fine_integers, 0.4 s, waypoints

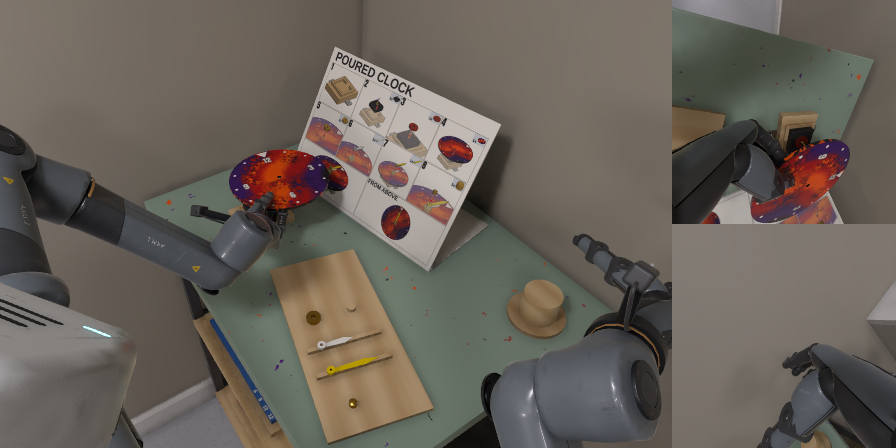R 637 -27 352, 67 73 -16, 70 -68 -21, 96, tips 17 -13 122, 29 106 123, 6 107 125, -18 107 121. L 528 560 104, 77 63 3, 4 -11 99, 0, tips 17 -39 123, 24 -54 125, 6 -53 124, -13 -51 121. Camera 129 -144 783, 46 57 -68, 77 -63 -1
63733,-2736,35237,-19074,-6095,-14726,9600,1684,-1265,12195,2906,10597,12349,560,10689,12460,-1797,10680,12108,52770,55976,10401,8916,16458,17933,0,1719,-3860,12276,2413,-5438,12489,560,-5329,12367,-1295,-5120,12052

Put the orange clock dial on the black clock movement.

63594,-2693,35314,-19068,-6103,-14734,9600,1683,-1259,12197,2905,10594,12350,560,10686,12460,-1797,10677,12109,48831,58025,8380,8876,16345,18046,0,2264,-7223,10424,2213,-3220,11343,560,-4530,11966,-1306,-4671,11855
